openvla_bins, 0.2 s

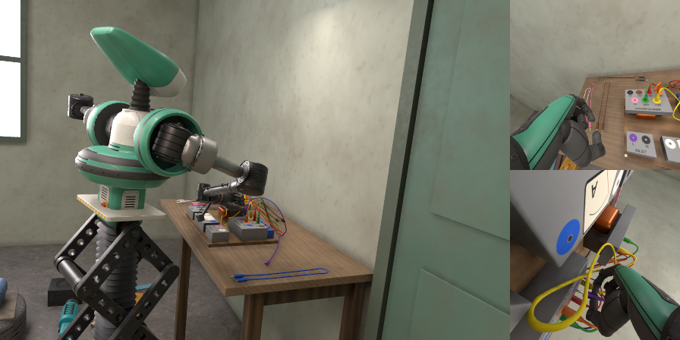R -29 166 1706, 93 37 7, -3 -9 100, 1, tips 19 35 107, 22 56 108, 6 46 61, -10 44 55, -23 42 50. L -307 -60 1879, 16 99 -2, -58 8 -81, 10, tips 17 -29 106, 18 -65 108, 7 -43 74, -10 -40 66, -21 -39 60. Base. Camera 545, 9 -98 -16

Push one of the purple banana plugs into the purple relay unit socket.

127 131 129 128 128 128 1 128 128 128 128 128 128 129 128 128 128 128 128 128 128 128 128 128 128 128 128 128 26 128 128 128 128 128 128 128 128 128 128 128 128 128 128 128 128 128 128
